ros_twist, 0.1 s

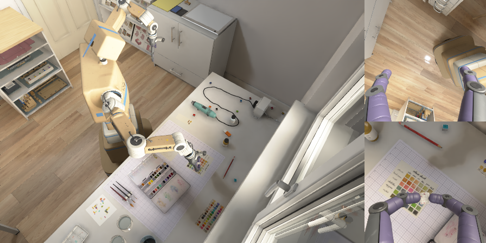R 442 -616 96, 41 -12 -90, -29 -96 0, 13, tips 0 -16 130, 0 14 131. L 369 292 192, 0 0 -100, -34 -94 0, 126, tips 0 75 146, 0 -74 147. Base. Camera 161 -1117 1406, 17 52 -84, 96 -27 2

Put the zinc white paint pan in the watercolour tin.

right_twist: {linear: {x: 0.002, y: 0.003, z: 0.002}, angular: {x: 0.00, y: 0.00, z: 0.00}}
right_gripper: {position: 0.010}
right_thumb: {thumb_x: 0.000, thumb_y: 0.000, thumb_z: 0.000}
right_index: {index_x: 0.000, index_y: 0.000, index_z: 0.000}
left_twist: {linear: {x: 0.002, y: 0.004, z: -0.002}, angular: {x: 0.00, y: 0.00, z: 0.00}}
left_gripper: {position: 0.126}
left_thumb: {thumb_x: 0.000, thumb_y: 0.000, thumb_z: 0.000}
left_index: {index_x: 0.000, index_y: 0.000, index_z: 0.000}
cmd_vel: {linear: {x: -0.069, y: 0.133}, angular: {z: -0.57}}
